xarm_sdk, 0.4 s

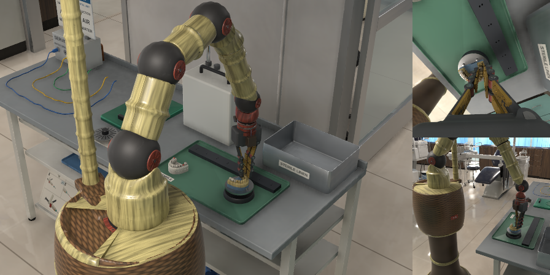R 543 287 91, 0 -1 -100, 99 -12 0, 10. Base. Camera -417 -1182 1355, 41 74 -54, 88 -48 0
arm.set_servo_cartesian([542.8, 286.7, 91.4, -179.8, 0.4, 83.0])
arm.set_gripper_position(66)
base.move(0.0, 0.0, 0.0)

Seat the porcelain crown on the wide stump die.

arm.set_servo_cartesian([542.9, 285.9, 90.6, -179.9, 0.0, 83.0])
arm.set_gripper_position(99)
base.move(0.1, -0.2, 0.0)
